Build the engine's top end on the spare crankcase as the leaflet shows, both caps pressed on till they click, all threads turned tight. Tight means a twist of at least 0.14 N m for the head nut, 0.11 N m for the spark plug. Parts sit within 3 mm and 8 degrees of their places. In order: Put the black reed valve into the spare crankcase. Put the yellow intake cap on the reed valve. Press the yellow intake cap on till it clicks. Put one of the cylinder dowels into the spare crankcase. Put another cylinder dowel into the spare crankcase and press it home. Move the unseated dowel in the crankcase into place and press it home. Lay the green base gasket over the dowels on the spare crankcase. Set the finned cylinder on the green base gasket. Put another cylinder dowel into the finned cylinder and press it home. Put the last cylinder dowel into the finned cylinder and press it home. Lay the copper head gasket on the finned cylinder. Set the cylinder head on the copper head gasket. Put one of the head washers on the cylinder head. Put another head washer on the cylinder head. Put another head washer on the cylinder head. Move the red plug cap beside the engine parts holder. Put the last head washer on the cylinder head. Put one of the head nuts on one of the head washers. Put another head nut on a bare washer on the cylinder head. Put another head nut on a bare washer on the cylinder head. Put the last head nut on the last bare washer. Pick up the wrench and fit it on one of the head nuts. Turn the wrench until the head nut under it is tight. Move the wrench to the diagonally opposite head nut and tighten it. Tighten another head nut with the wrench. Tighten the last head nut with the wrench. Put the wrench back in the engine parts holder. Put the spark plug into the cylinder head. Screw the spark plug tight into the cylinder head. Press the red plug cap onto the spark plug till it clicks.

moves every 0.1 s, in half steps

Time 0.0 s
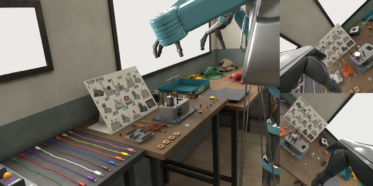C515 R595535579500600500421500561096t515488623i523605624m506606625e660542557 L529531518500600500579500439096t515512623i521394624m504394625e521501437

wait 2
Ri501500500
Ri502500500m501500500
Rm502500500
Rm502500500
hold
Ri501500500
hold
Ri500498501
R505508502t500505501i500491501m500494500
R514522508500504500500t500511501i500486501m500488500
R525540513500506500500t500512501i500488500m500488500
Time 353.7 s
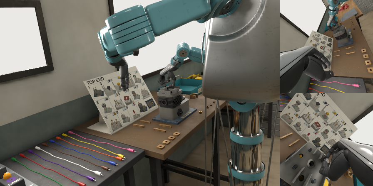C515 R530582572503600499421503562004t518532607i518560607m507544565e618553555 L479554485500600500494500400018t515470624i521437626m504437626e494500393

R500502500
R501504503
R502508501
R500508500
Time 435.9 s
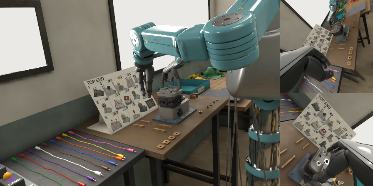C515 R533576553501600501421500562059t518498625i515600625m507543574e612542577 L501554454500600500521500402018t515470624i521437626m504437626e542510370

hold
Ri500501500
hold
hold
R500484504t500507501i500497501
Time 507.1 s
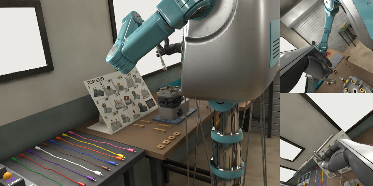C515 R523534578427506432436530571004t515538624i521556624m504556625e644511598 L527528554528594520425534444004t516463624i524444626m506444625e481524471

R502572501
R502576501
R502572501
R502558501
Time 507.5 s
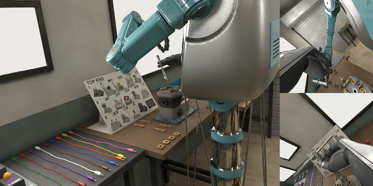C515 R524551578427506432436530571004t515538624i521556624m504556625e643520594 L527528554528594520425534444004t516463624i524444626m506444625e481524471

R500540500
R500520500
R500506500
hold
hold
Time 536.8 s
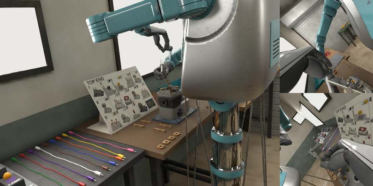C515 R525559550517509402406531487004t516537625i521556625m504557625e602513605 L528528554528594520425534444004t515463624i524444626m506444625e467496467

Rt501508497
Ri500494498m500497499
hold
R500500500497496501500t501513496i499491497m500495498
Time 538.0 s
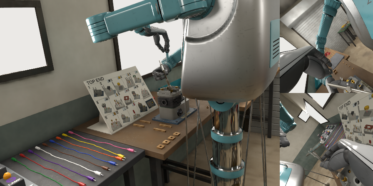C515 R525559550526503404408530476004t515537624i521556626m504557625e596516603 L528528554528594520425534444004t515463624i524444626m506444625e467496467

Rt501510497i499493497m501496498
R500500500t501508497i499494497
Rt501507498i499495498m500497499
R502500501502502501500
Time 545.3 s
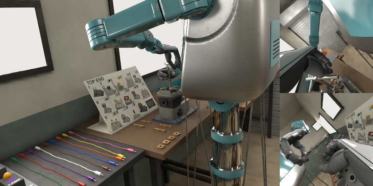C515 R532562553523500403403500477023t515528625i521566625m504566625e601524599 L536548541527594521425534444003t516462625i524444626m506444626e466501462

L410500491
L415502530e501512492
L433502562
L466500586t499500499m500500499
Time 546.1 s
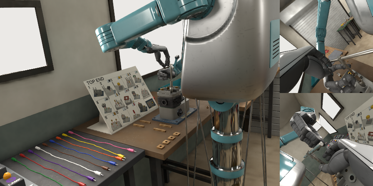C515 R532562554523500403403500477023t515528625i521566625m504566625e601524599 L528549563528594520425534444003t515462624i524444626m506444625e473505474

L590500485
L574500447
L547500423e474466469
L509500410
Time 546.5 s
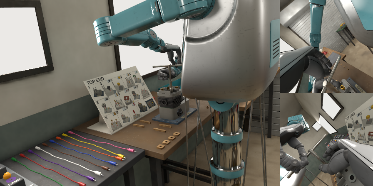C515 R532562554523500403403500477023t515528625i521566625m504566625e601524599 L543549552527594521425534444003t514462624i524444626m506444625e471500474

L473502412t501501501
L440500434
L416502463
L411502504t501500500
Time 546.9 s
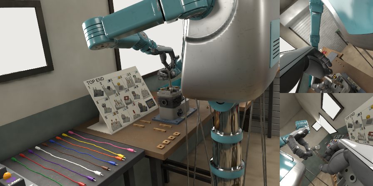C515 R532562553523500403403500477023t515528625i521566625m504566625e601524599 L530549540527594521425534444004t515463625i524444626m506444625e465500457

L418502538e505518502
L445500570e513508545
L474498589
L515500590
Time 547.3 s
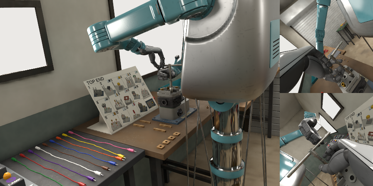C515 R531562554523500403403500477023t515528625i521566625m504566625e601524599 L520549555528594520425535444004t515463624i524444626m506444625e468503464

L549500576
L578500546
L590500514e514478541
L586500473
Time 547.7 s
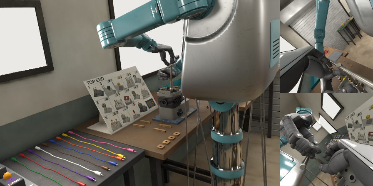C515 R532562554524500403403500476023t515528625i521566625m504566625e601524599 L536549562527594520425534444003t515463624i524444626m506444625e473502477

L568500440
L535500417
L499500408
L462502418e466490419
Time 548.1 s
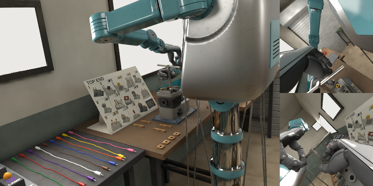C515 R532562554523500403403500477023t515528625i521566625m504566625e601524599 L541549546527594521425534444003t515462624i524444626m506444625e468496470

L433502440
L414500477
L409502512
L425502550t499500500
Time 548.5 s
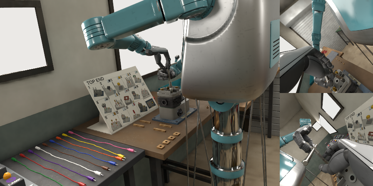C515 R532562553523500403403500477023t515528625i521566625m504566625e601524599 L524549543528594521425535444004t516463624i524444626m506444625e465500456

L451500577e517512551
L489500589e524502579
L523500591
L551500573
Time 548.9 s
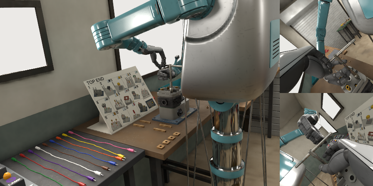C515 R532562554524500403403500476023t515528625i521566625m504566625e601524599 L523549561528594520425535444003t515463624i524444626m506444625e470503470

L566500553m500500501
L570500529i500499500
L569500511e514482532
L562500494
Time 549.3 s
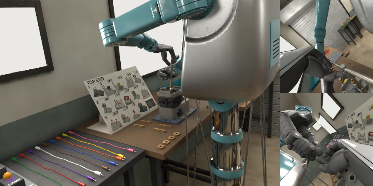C515 R531562554524500403403500476023t515528625i521566625m504566625e601524599 L536549566528594520425534444002t515463624i523446625m506444626e475501480

L556500483i500496501
L544500476m500500499
L532500473
L520500474i501496501
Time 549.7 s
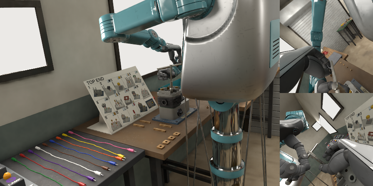C515 R531562554523500403403500477023t515528625i521566625m504566625e601524599 L545549562527594521425534444003t515463624i523445625m506444625e475497482

L513500480
L510500487
L505500493
Lt501500500i501497501
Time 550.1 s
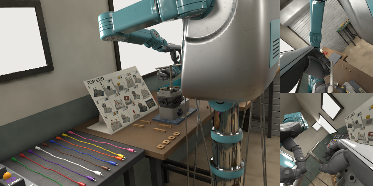C515 R531562554523500403403500477023t515528625i521566625m504566625e601524599 L546549560527594521425534444004t514463624i523443625m506444625e474496481

Li502498501
Lt502500500
L498496504
L492488514
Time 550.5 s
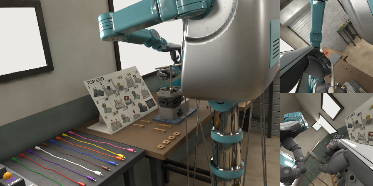C515 R531562554523500403403500477023t515528625i521566625m504566625e601524599 L546549560528594520425534444004t516462624i525442626m506444625e474496481

L486472518i500499500
L485452513t499500500
L478444499i499502499e487462490
L462444483
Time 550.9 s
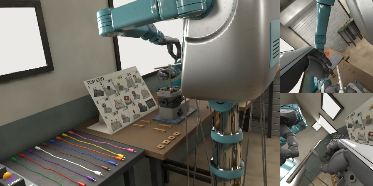C515 R532562554523500403403500477023t515528625i521566625m504566625e601524599 L542539562527594520425534444004t515462624i524443626m506444625e473492481

L444448473
L434450466
L439458469
L456468476
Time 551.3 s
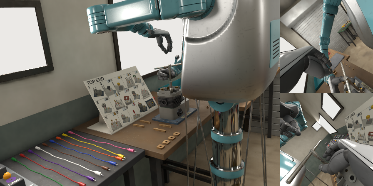C515 R531562553523500403403500477023t515528625i521566625m504566625e601524599 L531530556528594521425534444004t515463624i524443625m506444625e467489470

L473482486
L489492495
hold
hold
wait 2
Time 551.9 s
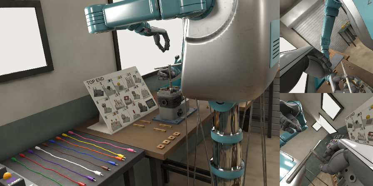C515 R532562554523500403403500477023t515528625i521566625m504566625e601524599 L528528554528594520425534444004t515463624i524444625m506444625e466488468

Rt500507500i500495500m500495500
hold
Ri500495500m500495500
Rt500506500i500495500m500495500
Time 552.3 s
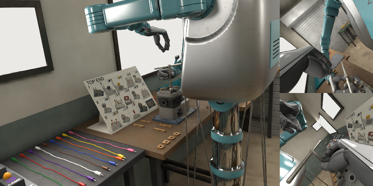C515 R532562554523500403403500477012t515534625i521561625m504561625e601524599 L528528554528594520425534444004t515463624i524444625m506444625e466488468

Ri500495500m500495500
Rt500502499i500499500m500499500
Rt501508497i499495498m500498499
Rt501515495i499492497m500496498
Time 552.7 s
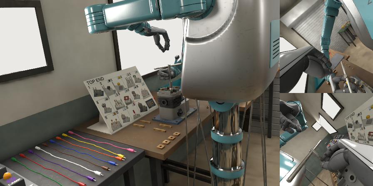C515 R532562554523500403403500477005t515537624i521558625m504558625e601524599 L528528554528594520425534444004t515463624i524444625m506444625e466488468

Rt502518494i499489496m500495498
Rm500495498
Ri500488496m500494498
Rt501516494
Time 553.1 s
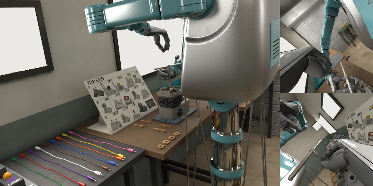C515 R532562554523500403403500477004t515539624i521557625m504558625e601524599 L528528554528594520425534444004t515463624i524444625m506444625e466488468

Rm501494497
Rt501515494i499489496
Rt501514495i498490496m501495498
R500498500t501513495i498491496m500496498
R500486500
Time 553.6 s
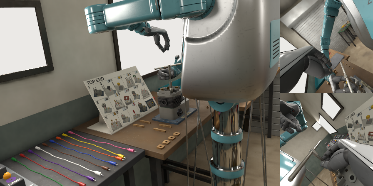C515 R532562554523500403403500477004t515538624i521557625m505557625e601524599 L528528554528594520425534444004t515463624i524444625m506444625e466488468

R500474500m500495498
R500466500t502516494i500490496
R497468501501500498500i500489496
R485478504502500495500m500494497
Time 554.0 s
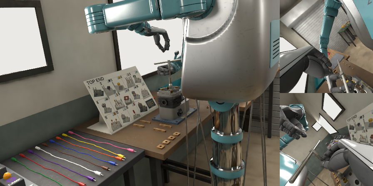C515 R531556554524500403403501476004t515539624i521557625m504558625e603521601 L528528554528594520425534444004t515463624i524444625m506444625e466488468

R472490509506502487500
R454498515509504480500
R442502518511504474500
R437502518512504473500
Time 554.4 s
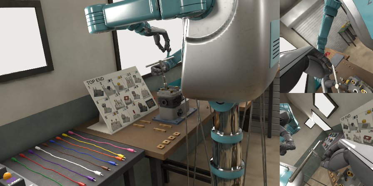C515 R521555557522503402404517479004t515538624i521557625m504557625e597518602 L528528554528594520425534444004t515463624i524444625m506444625e466488468

R444504517512504473500
R459506513509504480500
R476508509507502490500
R490506502
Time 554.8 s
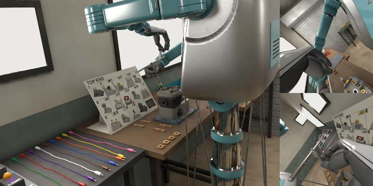C515 R514557559521506402406530482004t515538624i521557625m504557625e589515602 L528528554528594520425534444004t515463624i524444625m506444625e466488468

R497502501501502498500
hold
R500500500500500500500
hold
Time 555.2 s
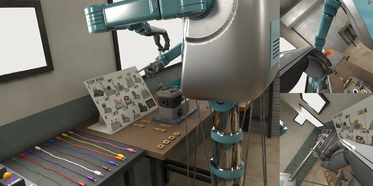C515 R513557559520506402406530483004t515538624i521557625m504557625e589515602 L528528554528594520425534444004t515463624i524444625m506444625e466488468

hold
R503500499502506501500
R505502498505510502500
R505504498
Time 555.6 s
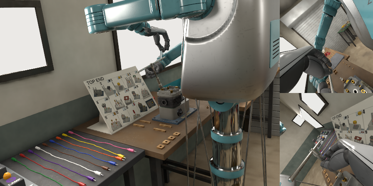C515 R514558559517508402406530487004t515538624i521557625m504557625e591514602 L528528554528594520425534444004t515463624i524444625m506444625e466488468

R501504498
hold
R500502500
hold
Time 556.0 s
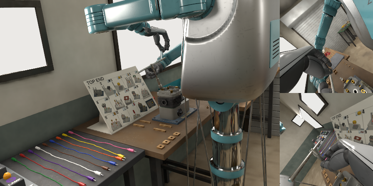C515 R514558559516509402405530487004t515538624i521557625m504557625e592515602 L528528554528594520425534444004t515463624i524444625m506444625e466488468

hold
hold
R501500498499502502500
R503500499
R504500500500502500500
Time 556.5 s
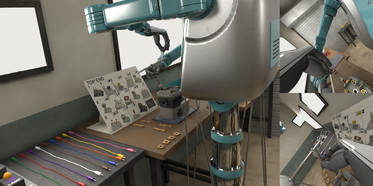C515 R514559559515509401405529488004t515538624i521557625m504557625e593515603 L528528554528594520425534444004t515463624i524444625m506444625e466488468

R505500502
R505500502
R505500502
R507500503497500503500
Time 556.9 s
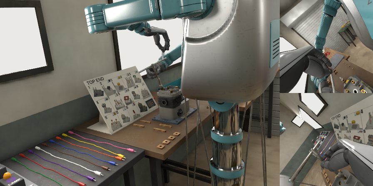C515 R515559559514509401405529489004t515538624i521557625m504557625e594515603 L528528554528594520425534444004t515463624i524444625m506444625e466488468

R509500504496500509500
R511498505494500513500
R511498505494500515500
R513498506493500516500
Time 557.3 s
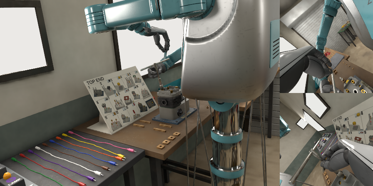C515 R517558560514506401403523488004t515538624i521557625m504558625e596517602 L528528554528594520425534444004t515463624i524444625m506444625e466488468

R513498506492500518500
R513500506492500518500
R512500503490500517500
R511502505493500516500
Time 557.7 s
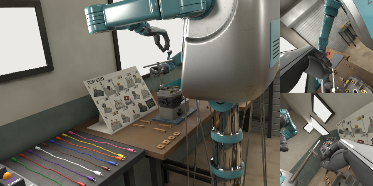C515 R520558561513502401401507487004t515538624i521557625m504558625e597521600 L528528554528594520425534444004t515463624i524444625m506444625e466488468

R509500504494500515500
R505502502496500509500
hold
hold
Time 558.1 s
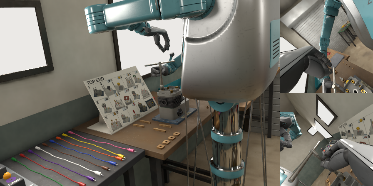C515 R521559562513500401401500487004t515538624i521557625m504557625e597523599 L528528554528594520425534444004t515463624i524444625m506444625e466488468

hold
R501506498t503518493i499488495m500493497
R501514498t502514495i499490497m500495498 L501504498
Rt501505498i500497499m500498499 L504518491
R500504500t500499500i500501500m500501500 L507536484e498510490
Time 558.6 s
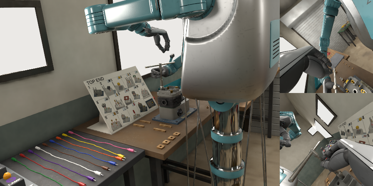C515 R521560562513500401401500487004t515538624i520557625m504558625e596524598 L528529554528594521425534444004t515463624i524444625m506444625e466489467

Rt500499500m500501500 L509550480e497514488
R500500500t500499500i500502500m500502500 L508556482e500524491
R499506502t500498500i500502500m500503500 L505552489
R497512503t500493500i500506500m500506500 L501540498
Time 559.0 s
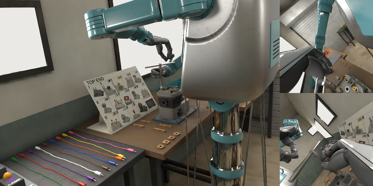C515 R521561562513500401401500487009t514536624i521559625m503560625e596525598 L530540550528594521425534444004t515463624i524444625m506444625e466494465

Rt501492500i500507500m501506500 L499524502
R499504502t501493500
hold
hold
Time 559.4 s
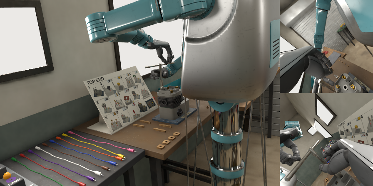C515 R521562562513500401401500487023t515528624i521566625m504566625e595525597 L529543550528594520425534444004t515463624i524444625m506444625e466496465

hold
hold
hold
L498510499
